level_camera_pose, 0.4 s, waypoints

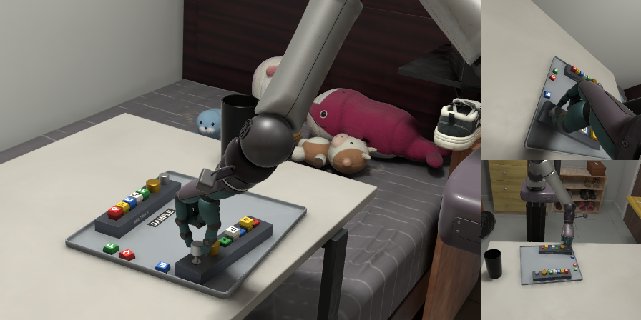R -41 609 1027, 0 100 0, -79 0 61, 8, tips 15 29 125, 16 61 126, 6 44 70, -10 41 62, -22 39 56. Base. Camera 675, 2 41 91, 100 -5 0
R490652507500600500421500561008t500500500i500500500m500500500r500500500l500500500 B500500500

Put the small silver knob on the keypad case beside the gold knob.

R490653506500600500421500561005t500502499i500498499m500500501
